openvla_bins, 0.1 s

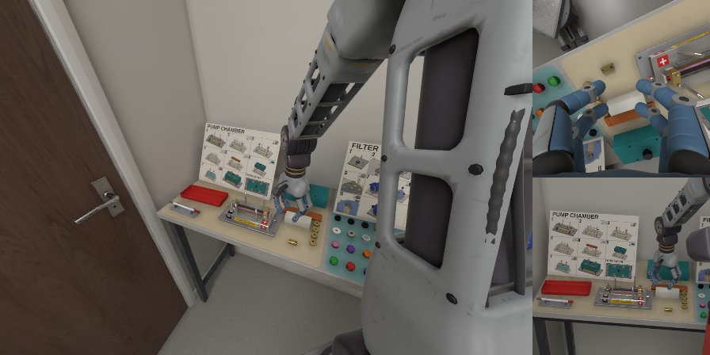R 82 111 599, 0 83 55, -73 -37 57, 40, tips 18 -28 146, 18 28 146, -18 27 146, -18 -27 146. Base. Head -18 33. Camera 541, 0 -84 -54

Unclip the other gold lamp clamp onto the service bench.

119 123 134 128 162 151 81 128 128 128 128 128 128 128 128 128 128 128 128 128 128 128 128 128
